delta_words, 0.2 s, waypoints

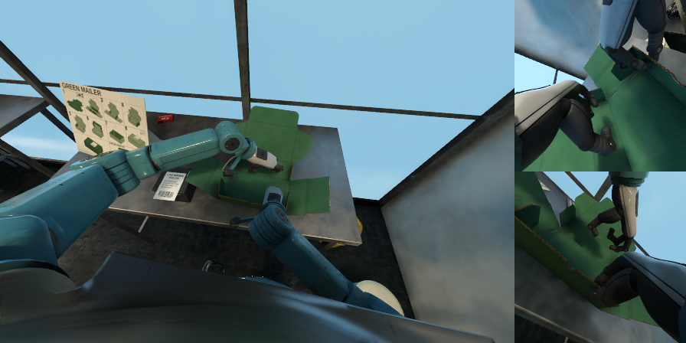R 45 531 250, 3 99 12, 25 -12 96, 0, tips 16 38 124, 22 51 125, 4 52 125. L 27 507 380, 0 97 25, -100 -1 4, 29, tips 16 -17 107, 16 -78 108, 7 -43 74. Base. Head 11 53. Camera 596, 0 80 60, 100 0 0

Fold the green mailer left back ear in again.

R right 22 near 5 ccw 2t502517493i499488495m500492496 L right 2 up 25 away 16 tipnear 1 tipright 4 open 1t500500500i500500500m500499500
